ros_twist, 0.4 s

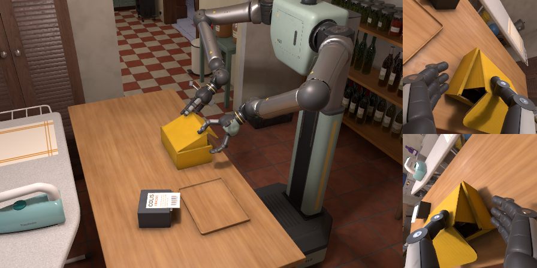R 550 -112 120, 80 16 -58, -27 -77 -57, 80, tips 0 -49 146, 23 48 147, 0 48 147, -23 48 147. L 547 127 121, 80 -14 -59, 29 -77 57, 79, tips 0 49 144, 23 -47 147, 0 -48 146, -23 -48 147. Base. Camera 1056 1325 998, -31 -78 -54, -93 37 0

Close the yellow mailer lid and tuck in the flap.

right_twist: {linear: {x: -0.007, y: 0.001, z: 0.108}, angular: {x: 0.13, y: 0.16, z: -0.13}}
right_gripper: {position: 0.079}
right_thumb: {thumb_x: 0.000, thumb_y: -0.002, thumb_z: -0.003}
right_index: {index_x: 0.000, index_y: 0.000, index_z: 0.000}
right_middle: {middle_x: 0.000, middle_y: 0.000, middle_z: 0.000}
right_ring: {ring_x: 0.000, ring_y: 0.000, ring_z: 0.000}
left_twist: {linear: {x: -0.006, y: -0.005, z: 0.108}, angular: {x: -0.12, y: 0.15, z: 0.12}}
left_gripper: {position: 0.079}
left_thumb: {thumb_x: 0.000, thumb_y: 0.004, thumb_z: 0.001}
left_index: {index_x: 0.000, index_y: 0.000, index_z: 0.000}
left_middle: {middle_x: 0.000, middle_y: 0.000, middle_z: 0.000}
left_ring: {ring_x: 0.000, ring_y: 0.000, ring_z: 0.000}
cmd_vel: {linear: {x: 0.000, y: 0.000}, angular: {z: 0.000}}
